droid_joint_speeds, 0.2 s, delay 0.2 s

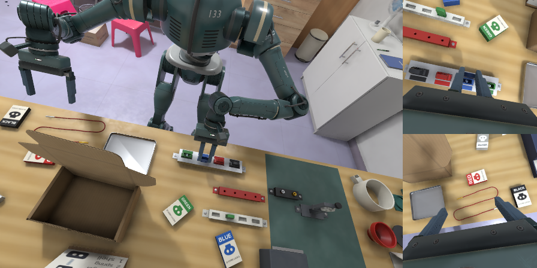R joints 26 56 -2 121 -121 101 24, 458 -358 181, 50 4 -87, 7 -100 0, 110. L joints 59 42 -70 119 -141 90 73, 484 156 76, 52 4 -85, 7 -100 0, 25. Torso joints 338. Base. Camera 776 89 676, -54 5 -84, -19 97 18

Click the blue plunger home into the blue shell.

[0.00, 0.00, 0.00, 0.00, 0.00, 0.00, 0.00, 0.00, -0.04, 0.03, -0.01, 0.13, -0.04, 0.05, 0.08, 1.00, 0.000, 0.000, 0.000, 0.00]
